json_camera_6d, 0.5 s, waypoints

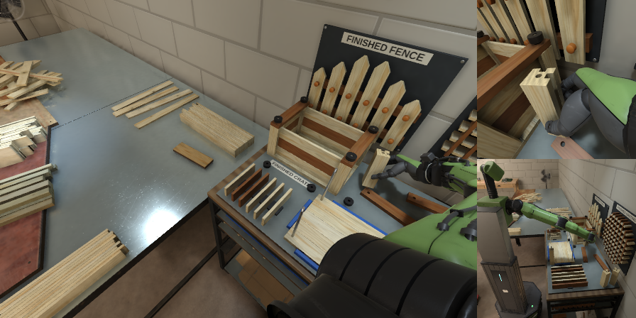R 476 45 790, -67 36 65, 41 -55 72, 33, tips 15 21 124, 23 69 125, 6 69 125, -10 43 56. Base. Head -35 47. Camera 1549, 0 -68 -73
{"arm": {"position": [0.476, 0.045, 0.790], "rotation": [-0.624, -0.750, -0.220, 0.410, -0.554, 0.725], "gripper": 0.033, "thumb": [0.015, 0.021, 0.124], "index": [0.023, 0.069, 0.125], "middle": [0.006, 0.069, 0.125], "ring": [-0.010, 0.043, 0.056]}, "base": [0.000, 0.000, 0.000], "head": [-0.614, 0.819]}

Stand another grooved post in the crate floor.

{"arm": {"position": [0.414, 0.083, 0.732], "rotation": [-0.768, -0.453, -0.452, -0.146, -0.564, 0.813], "gripper": 0.019, "thumb": [0.016, 0.039, 0.120], "index": [0.022, 0.061, 0.123], "middle": [0.006, 0.061, 0.122], "ring": [-0.010, 0.043, 0.056]}, "base": [0.000, 0.000, 0.000], "head": [-0.613, 0.819]}
